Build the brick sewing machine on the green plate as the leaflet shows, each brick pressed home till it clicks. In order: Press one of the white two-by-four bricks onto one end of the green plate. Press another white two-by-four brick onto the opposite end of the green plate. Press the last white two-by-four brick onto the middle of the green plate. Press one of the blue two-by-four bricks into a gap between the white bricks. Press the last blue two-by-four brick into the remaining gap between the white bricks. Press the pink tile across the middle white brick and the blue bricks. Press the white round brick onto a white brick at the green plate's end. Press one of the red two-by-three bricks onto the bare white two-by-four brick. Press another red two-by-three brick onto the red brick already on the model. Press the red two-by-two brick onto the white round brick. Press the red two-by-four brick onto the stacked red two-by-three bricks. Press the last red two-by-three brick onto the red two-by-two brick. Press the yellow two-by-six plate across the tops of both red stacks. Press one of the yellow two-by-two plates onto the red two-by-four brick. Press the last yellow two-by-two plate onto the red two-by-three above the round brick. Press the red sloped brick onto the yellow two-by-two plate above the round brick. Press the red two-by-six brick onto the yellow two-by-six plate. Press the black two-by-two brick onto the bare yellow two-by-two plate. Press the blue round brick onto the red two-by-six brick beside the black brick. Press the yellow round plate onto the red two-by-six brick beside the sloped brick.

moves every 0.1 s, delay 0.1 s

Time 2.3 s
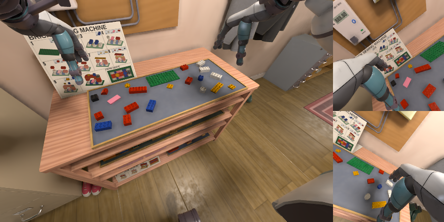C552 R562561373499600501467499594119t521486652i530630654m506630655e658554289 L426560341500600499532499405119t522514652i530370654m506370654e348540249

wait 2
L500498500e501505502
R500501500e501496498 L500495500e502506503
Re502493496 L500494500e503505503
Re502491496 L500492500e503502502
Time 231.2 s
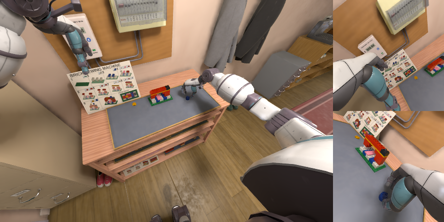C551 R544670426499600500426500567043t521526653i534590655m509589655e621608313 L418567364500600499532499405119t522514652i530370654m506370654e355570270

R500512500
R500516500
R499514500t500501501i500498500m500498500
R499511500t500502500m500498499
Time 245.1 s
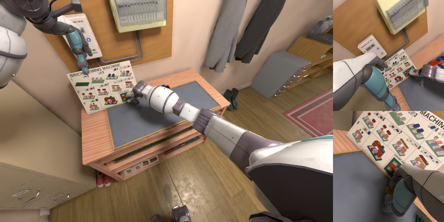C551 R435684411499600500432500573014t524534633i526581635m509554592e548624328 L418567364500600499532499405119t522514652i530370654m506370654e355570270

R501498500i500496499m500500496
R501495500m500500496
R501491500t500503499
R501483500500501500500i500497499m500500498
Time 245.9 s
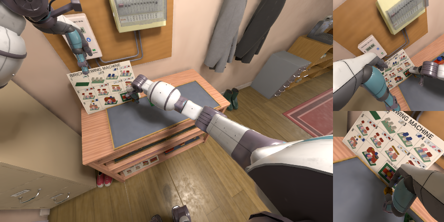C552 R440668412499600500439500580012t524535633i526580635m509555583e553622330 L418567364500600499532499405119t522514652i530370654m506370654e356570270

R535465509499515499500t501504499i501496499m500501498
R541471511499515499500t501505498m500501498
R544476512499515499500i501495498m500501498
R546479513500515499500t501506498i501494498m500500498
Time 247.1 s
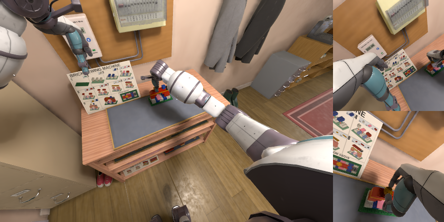C552 R481652423501600500485500599012t525535633i526580635m509555579e576620329 L418567364500600499532499405119t522514652i530370654m506370654e355570270

hold
hold
hold
R501504500500500503500
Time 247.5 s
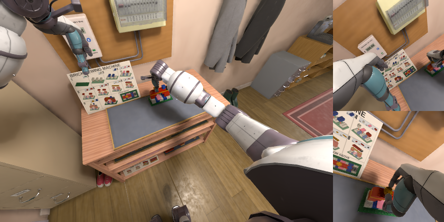C552 R481653423500600500485500599012t525535633i526580635m509555579e576620329 L418567364500600499532499405119t522514652i530370654m506370654e355570270

R501506499501499506500
R502506499501499505500
R501504499
hold
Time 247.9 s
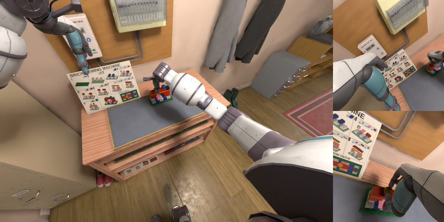C551 R481655423495600501484498599012t525535633i526580635m509555579e578622326 L418567364500600499532499405119t522514652i530370654m506370654e355570270

R499503499
R500502501
hold
R500502501
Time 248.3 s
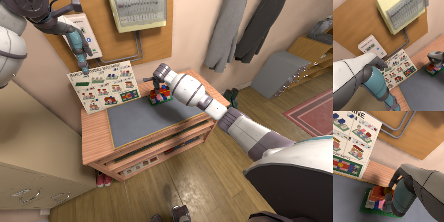C551 R481655423495600501484498599012t524535633i526580635m509555579e578622326 L418567364500600499532499405119t522514652i530370654m506370654e355570270

hold
hold
R500503500
hold
hold
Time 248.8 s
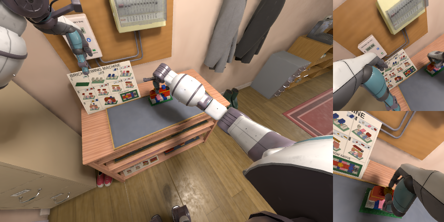C551 R481655423495600501484498599012t524535633i526580635m509555579e578622326 L418567365500600499532499405119t522514652i530370654m506370654e355570270

R500501500t501505498i501494498
Rt500502499i500498499
R500500501t500499500i500501500
R500499500
R500494499500500497500t500499500i500502500
R500490497499500495500t500497500i500504500m500499503
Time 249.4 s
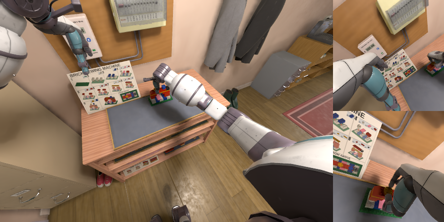C552 R481655422496600501484499599014t524534633i526581635m509555579e578622326 L418567364500600499532499405119t522514652i530370654m506370654e355570270

R500491498i499504500m500500507
Rm500500507
Rm500500508
R500500500t500502500i500498500m500499508
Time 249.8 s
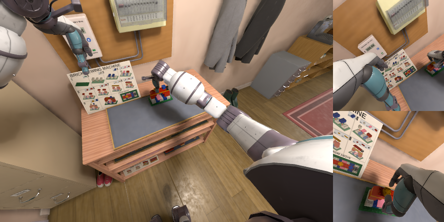C551 R481652422499600500484500599018t524531633i525585635m509555586e577621328 L418567364500600499532499405119t522514652i530370654m506370654e355570270

Rt500505500i501495500
Rm500500503
Ri501495500
Rt500502500i501495500
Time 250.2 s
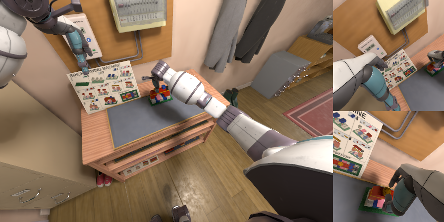C552 R481652422499600500484500599011t524536633i526579635m509554593e577621328 L418567364500600499532499405119t522514652i530370654m506370654e355570270

Ri500496500
Rt500502500
Rt500503500
Rt500503500
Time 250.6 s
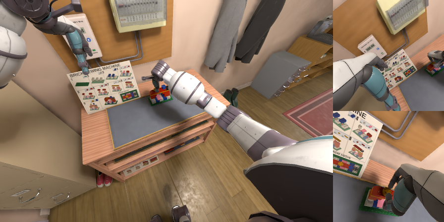C552 R481652422499600500484500599007t525538633i526576635m509554593e577621328 L418567364500600499532499405119t522514652i530370654m506370654e355570270

Rt500501499i500498499m500500499
Rt499500500i500499500m500501500
R500502500t499503500i500499500m500500501
R500503500t500502500i500499500m500500499
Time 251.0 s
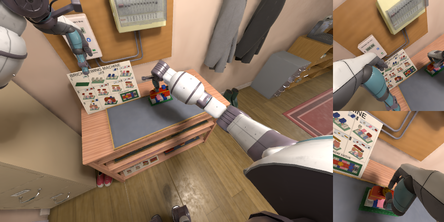C552 R481653422499600500484500599003t524541633i527575635m509554593e577621328 L418567364500600499532499405119t522514652i530370654m506370654e355570270

R500504500t500501500i500499500m500499500
R500505500
R500509500t501503499i501497499m500500499
R500513500t501500500i500500501m500501500
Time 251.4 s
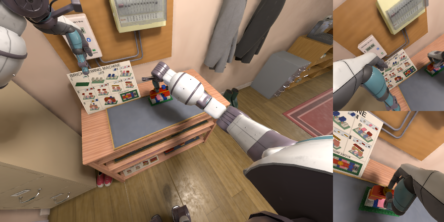C551 R481654422499600500484500599001t524542632i527573634m509554592e577621327 L418567365500600499532499405119t522514652i530370654m506370654e355570270

R500517499t500502500i500498500m500500499
R500518499t500504499i500497500m500500496
R500519499t501506498i501496499
Rm500500496
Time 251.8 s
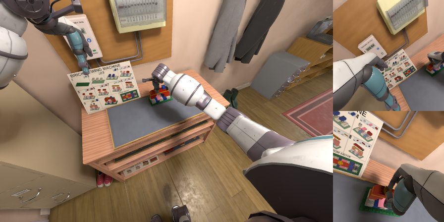C551 R481656423498600501484499599000t525544630i528569631m509554588e577622328 L418567365500600499532499405119t522514652i530370654m506370654e355570271

Rm500500496
Rt500504501m500500496
R499515501
R499507501t500501502i499502503m500500501
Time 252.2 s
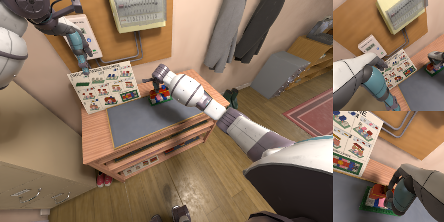C551 R481656423498600501484499599000t525545630i528569631m509554584e577623327 L418567365500600499532499405119t522514652i530370654m506370654e355570271

R499499502t499496503i498507504m500500505e500495505
R499493502t500492503i498510504m500500508
R499486502500500499500t500496503i499507504
R501476500t500496501i499506502
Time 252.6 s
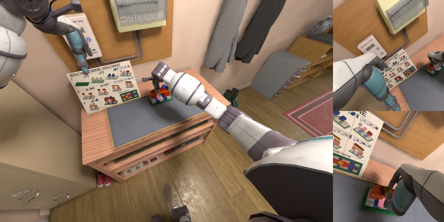C552 R481653421499600500484500599006t524539633i526577635m509554592e578620327 L418567364500600499532499405119t522514652i530370654m506370654e355570269

R503468500t500494500i499506500
R507463502t500490501i499509499
R510461504t500489501i499510499
R515461507t500489502i499510501
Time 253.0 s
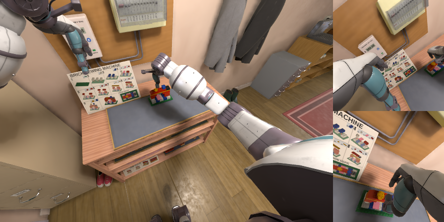C551 R484635423499600501484499599022t524528634i525588635m509554592e578616331 L418567364500600499532499405119t522514652i530370654m506370654e355570270

R517465507i499507502e510483510
R516474506e510485508
R514482505
R508491503
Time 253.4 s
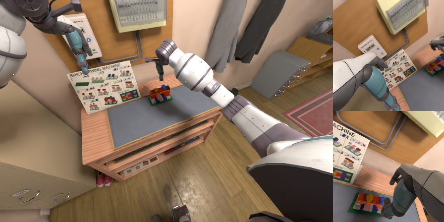C551 R491625426499600500484500599030t524523635i524593637m509554592e582610334 L418567364500600499532499405119t522514652i530370654m506370654e355570270

hold
hold
hold
hold
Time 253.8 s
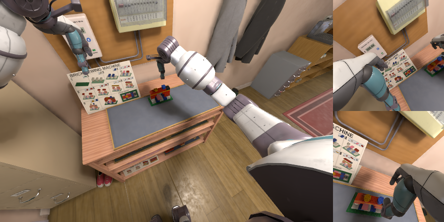C552 R491624426499600500484500599030t524523635i524593637m509554592e583609334 L418567364500600499532499405119t522514652i530370654m506370654e355570270

hold
hold
hold
hold
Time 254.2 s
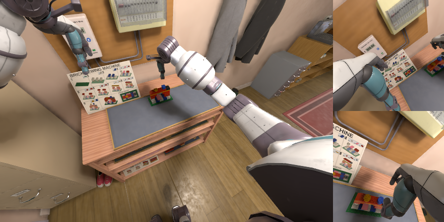C552 R491624426499600500484500599030t524523635i524593637m509554592e583609335 L418567364500600499532499405119t522514652i530370654m506370654e355570270

hold
hold
hold
hold
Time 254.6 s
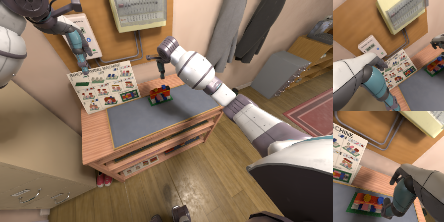C552 R491624426499600500484500599030t524523635i524593637m509554592e583609335 L418567364500600499532499405119t522514652i530370654m506370654e355570270

done
